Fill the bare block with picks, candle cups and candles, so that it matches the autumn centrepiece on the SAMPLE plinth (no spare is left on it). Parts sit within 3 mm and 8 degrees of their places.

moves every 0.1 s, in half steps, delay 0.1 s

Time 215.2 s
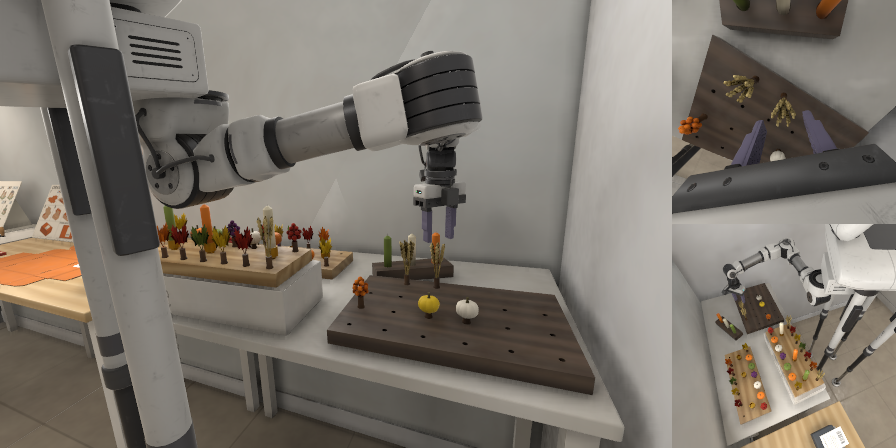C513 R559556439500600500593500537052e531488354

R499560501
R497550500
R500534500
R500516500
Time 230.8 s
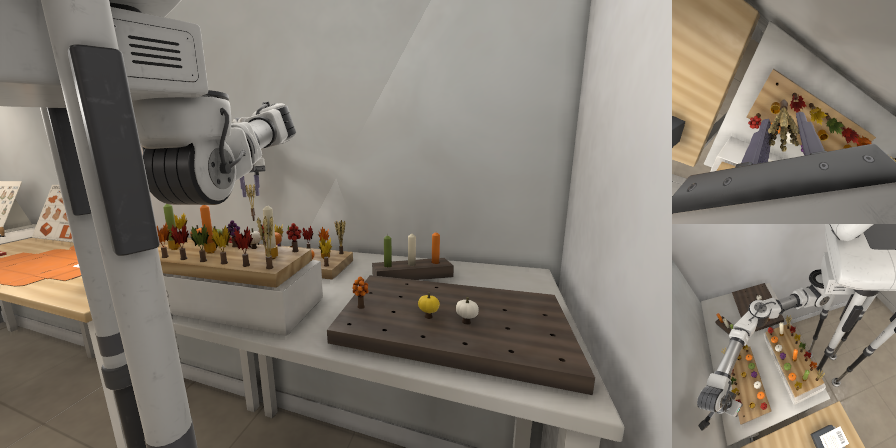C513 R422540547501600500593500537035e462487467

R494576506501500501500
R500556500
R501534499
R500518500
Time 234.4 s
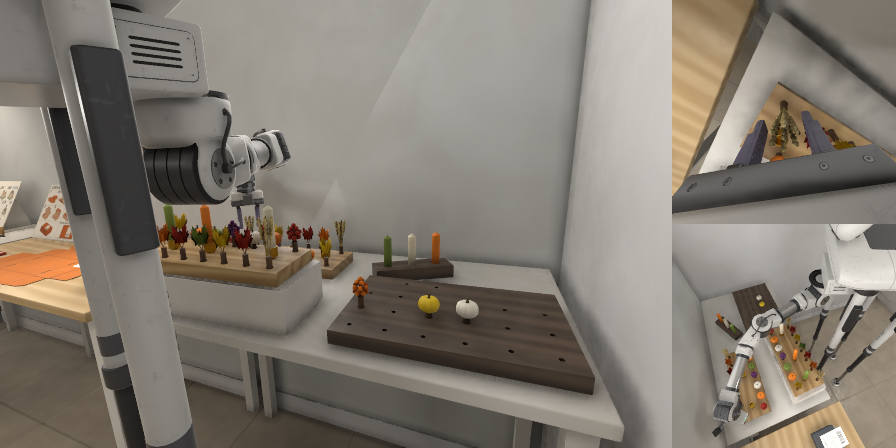C513 R419567550500600500593500537049e459501469

R500468500
R504442499
R514424491
R538414478500502500500
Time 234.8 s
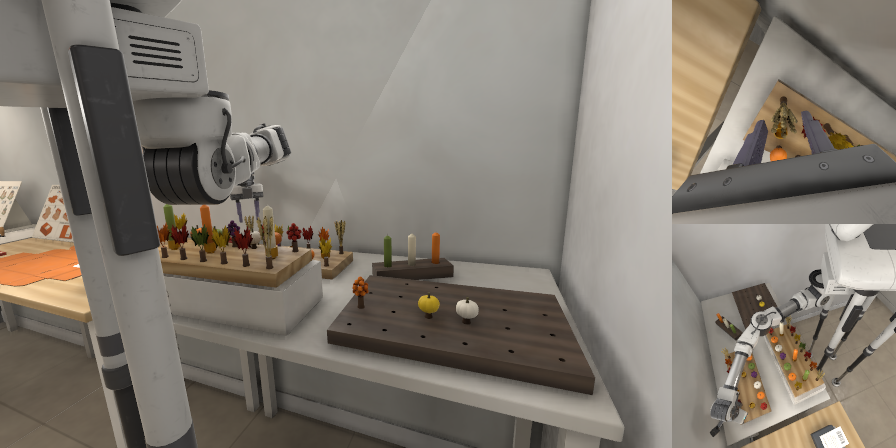C513 R419559549500600500593500537049e460498469

R560418464500506500500
R583438452500506500500
R594460444499506501500
R601480437499506501500
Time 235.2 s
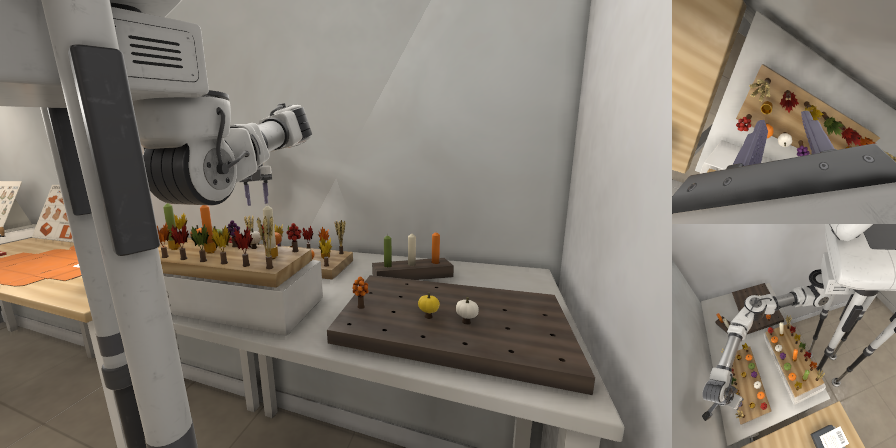C513 R432544542501600501594499534049e474487464

R601490437499506501500
R603498435499506501500
R603502438499506501500
R604504437500506500500
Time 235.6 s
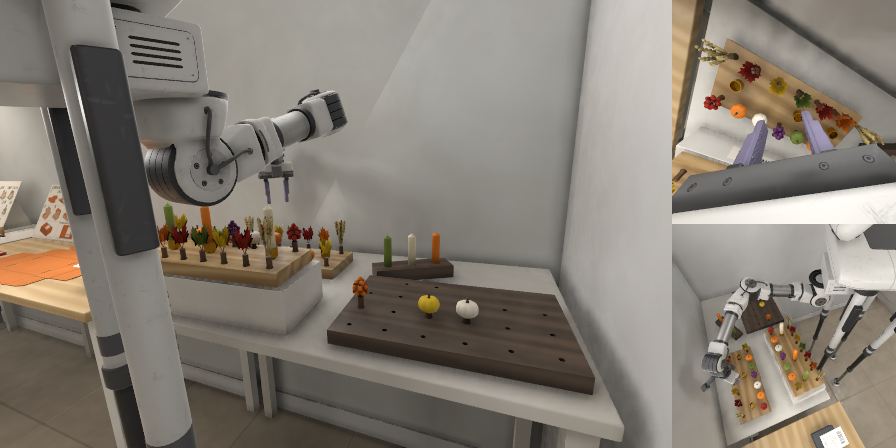C513 R453543529500600501595500530049e496482452

R601506437500506500500
R603506435499506499500
R603504438497508500500
R603504438499506501500
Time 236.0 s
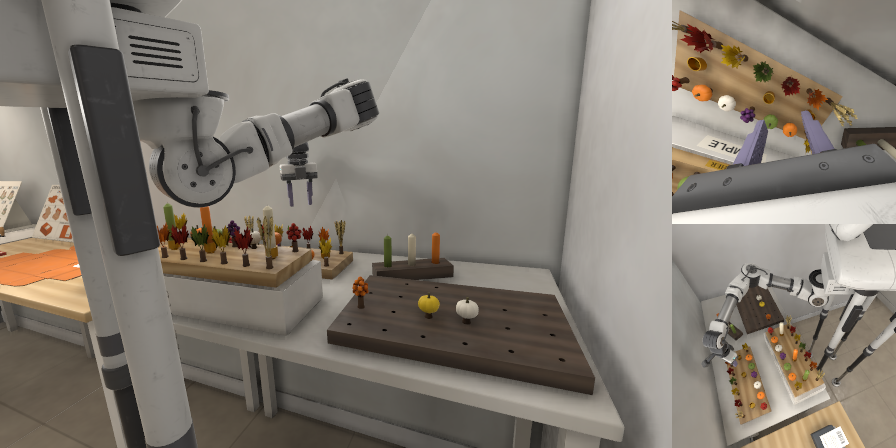C513 R474544516501600501597499526049e512480436

R601506437499506501500
R601506437500506500500
R603506438500506500500
R603506438500506500500
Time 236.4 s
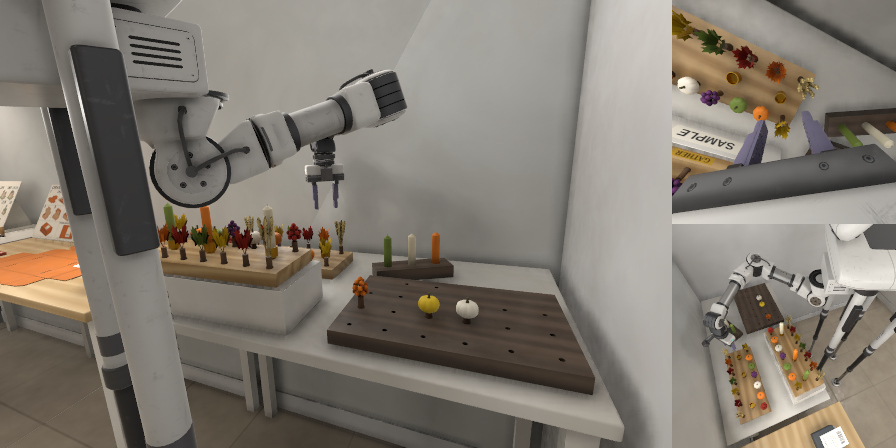C513 R494545503500600501598500521049e523479420

R601506437499506499500
R601508437499506499500
R601510437500506500500
R603516438500508500500
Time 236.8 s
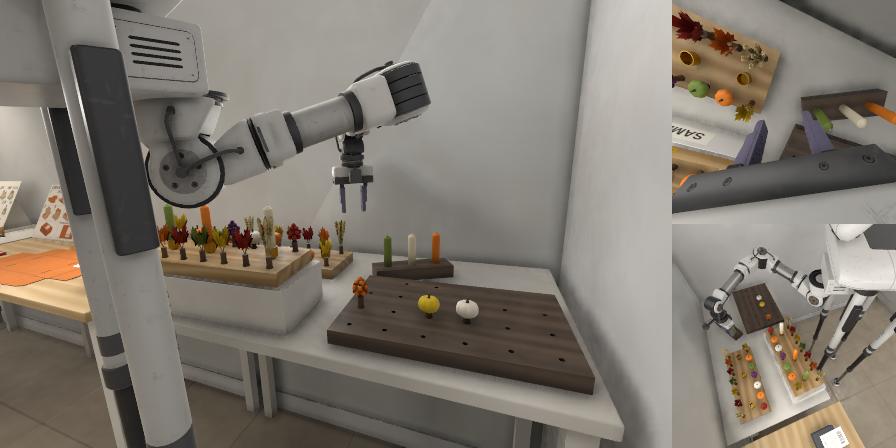C513 R515547491500600500598500517049e530480403

R597522441500506500500
R579532451500506500500
R556538465500506500500
R530538484
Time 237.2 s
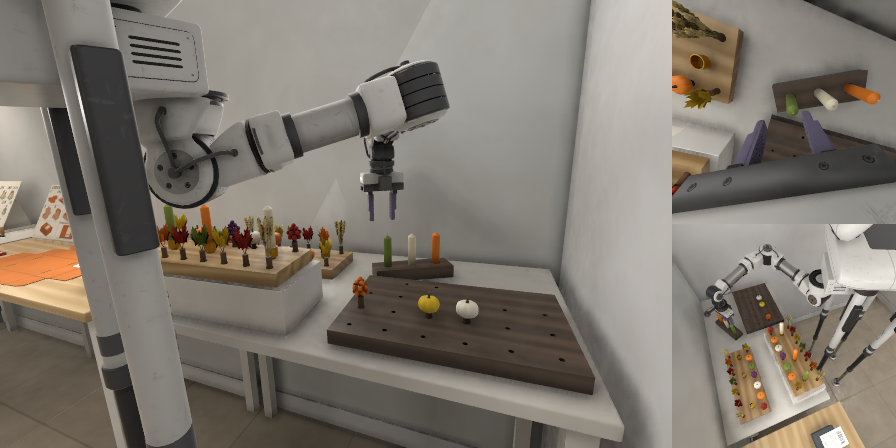C513 R533552479500600501599500513049e533483390

R511534494
R500524500
R499512501
hold
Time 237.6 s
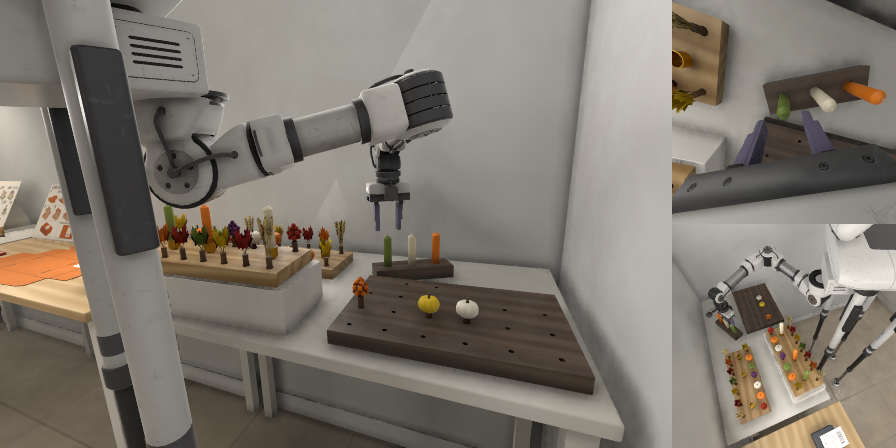C513 R535558478500600501599500512049e534486388

hold
R500504500
R500520500
R499538501
R499556501
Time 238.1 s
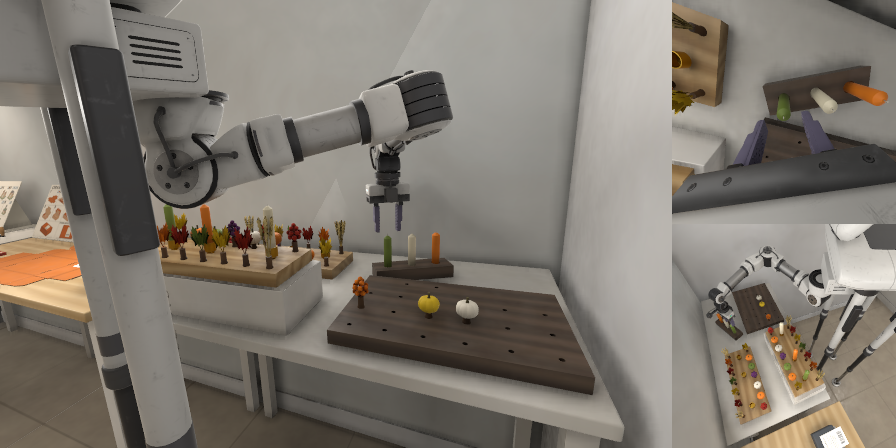C513 R535559478500600501599500512049e534487389

R499560501
R500552500
R499534501
R499518501
